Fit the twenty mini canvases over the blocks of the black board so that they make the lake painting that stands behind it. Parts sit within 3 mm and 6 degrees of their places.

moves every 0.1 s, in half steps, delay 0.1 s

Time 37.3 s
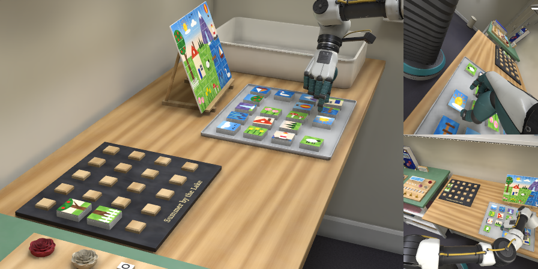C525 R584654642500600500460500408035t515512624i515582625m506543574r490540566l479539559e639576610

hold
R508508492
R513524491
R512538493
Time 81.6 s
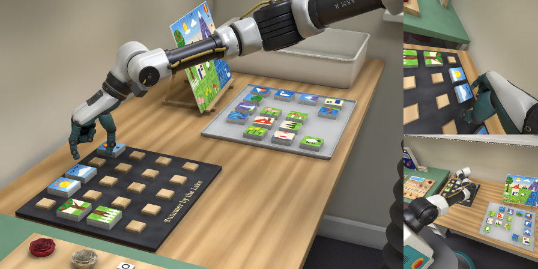C525 R442654561500600500406500467036t515512624i515582626m506544574r490540566l478539560e543584577

B479508464
B473511453
B467514442
B464516435
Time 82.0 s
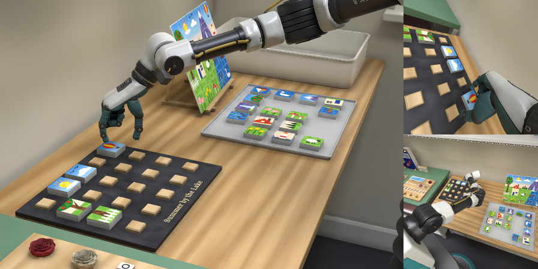C525 R458654587500600500403500478036t515512624i515582626m506544574r490540566l478539560e558584590

B460517428
B458518424
B456519421
B457520421
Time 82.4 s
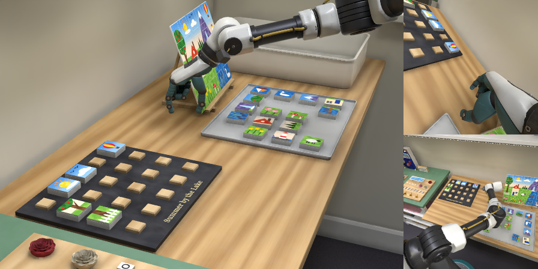C525 R497654631500600500400500499036t515512624i515582626m506544574r490540566l478539560e593584611

B457519423
B460518427
B463516432
B467515439
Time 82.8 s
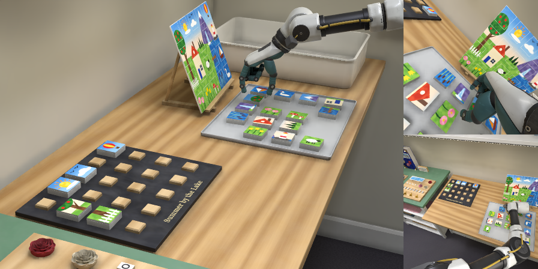C525 R547653666500600500402500521036t515512624i515582626m506544574r490540566l478539560e636584627

B472512450
B478509461
B484506472
B492503485
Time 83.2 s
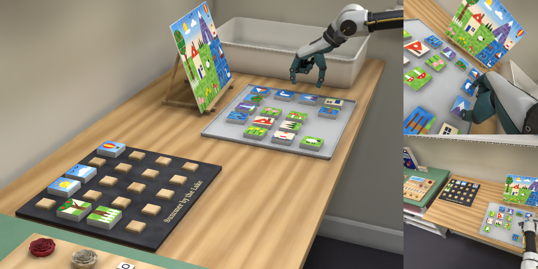C525 R582653682500600500406500535036t515512624i515582626m506544574r490540566l478539560e667584631

hold
hold
hold
hold
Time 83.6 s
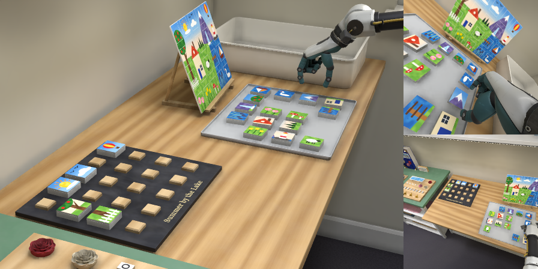C525 R585654684500600500407500536036t515512624i515582626m506544574r490540566l478539560e672585631

hold
hold
hold
hold
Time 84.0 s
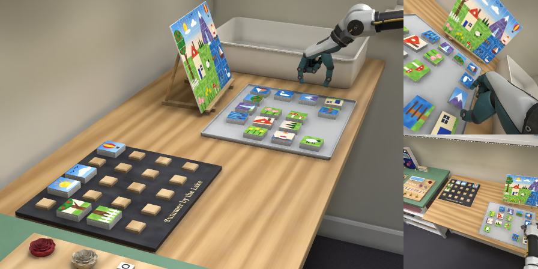C525 R585653684500600500407500536036t515512624i515582626m506544574r490540566l478539560e672584631

hold
R494510490500498500500
R489524487
R487538486
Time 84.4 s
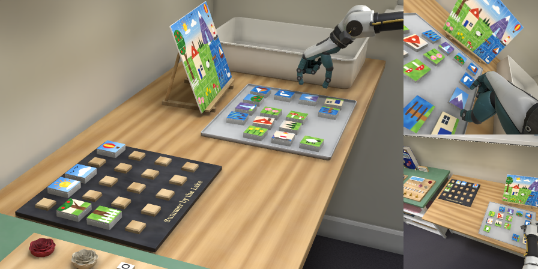C525 R584655684500600500406500535036t515512624i515582626m506544574r490540566l478539560e671585630

R494542490
R498540491500498500500
R501530494t500505500i500495500
R503516497
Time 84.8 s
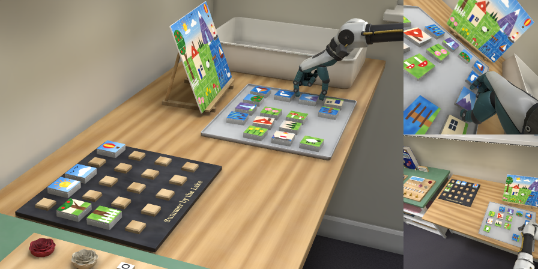C525 R582664682500600500406500534036t515512624i515582626m506544574r490540566l478539560e665592625

Ri500495500
R503496497t500504500i501495500
Rt501514498i502485498m500500498r500500498l500500498
Rt502523496i503477495m500500497r500500497l501500497
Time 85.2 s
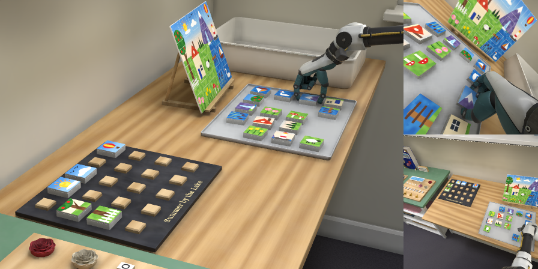C525 R582666683500600500406500534030t515515624i515577626m506544574r490540566l478539560e662593623

Rt501522496i502479495m500500497
Rt501519497i501481496m500500497r500500497l501501497
R503490497t501514498i501486498m500500497r500500497
R503480497t501512498i501489498m500500497l500500498
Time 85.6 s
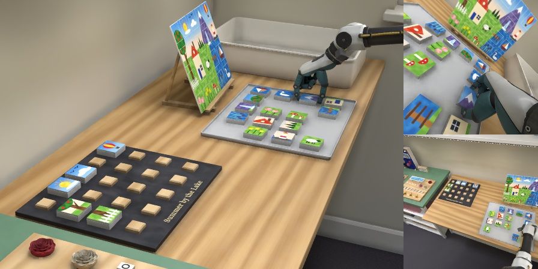C525 R582666682500600500406500534028t515516624i515576625m506544570r490540562l479540556e662593623

R503468497t501510499i501491499m500500497r500501497l500500498
R503460495t500508499i500493499m500500497l500500498
R504456493500504500500t500507499i500493499m500500497r500501498l500501498
R501452486500506500500i500494499r500501499
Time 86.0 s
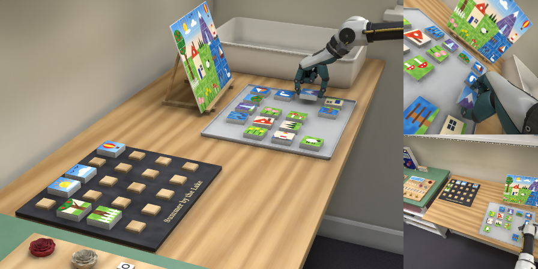C525 R582660682500600500406500534029t515516624i515577626m506544566r490541559l479540553e666591625

R500458473500512500500t501506499i501494499m500501500
R499468461500518500500t501507499m500500501r500501500l500500501
R497482452500522500500t500509499i501491499
R496490448500526500500t500511499i501489499m500500499r500501499l500500499
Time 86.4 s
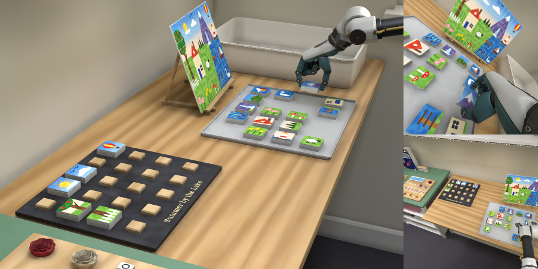C525 R582654677500600500410500543030t516516624i515577625m506544566r490542558l478541553e674587630

R496496450498526500500t500513498i501488498m500501498r500501498
R496496458498522501500l500501498
R497496470500516502500t501511499m500500498
R500498482500508500500t501510499i501490499m500500499
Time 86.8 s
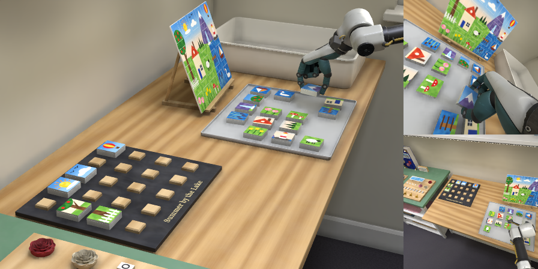C525 R581653668500600500418500557029t515516624i515576625m506545564r490543557l478541552e678588630

hold
Rt500509499i501491499
hold
Ri501492499
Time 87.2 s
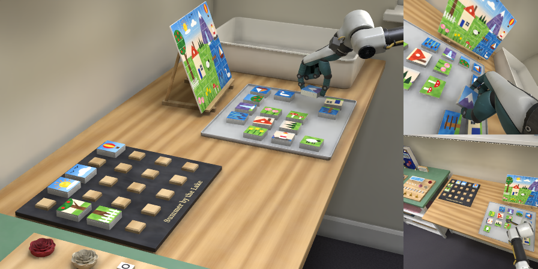C525 R581653667500600500419500559030t515516624i515577625m506545563r490543557l478542551e678589630

Rt501508499m500500501l501500500
hold
Rr500500501l501499501
hold
R500496500
